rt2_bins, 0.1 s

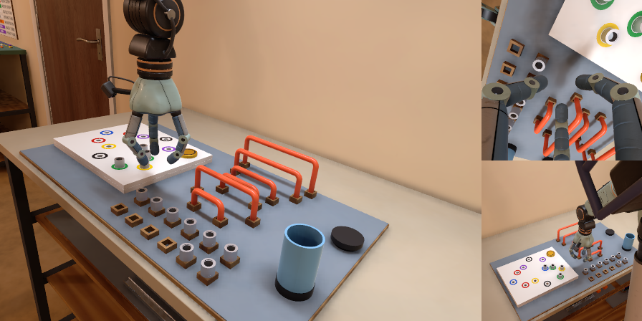R 404 -13 100, 2 1 -100, 100 1 2, 41, tips 0 -28 146, 25 14 146, -25 14 146. Base. Camera 51 -501 362, 72 57 -40, 65 -75 9

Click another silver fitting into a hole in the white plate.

0 120 111 128 128 128 128 181 128 128 128 128 128 128 128 128 128 128 128 128
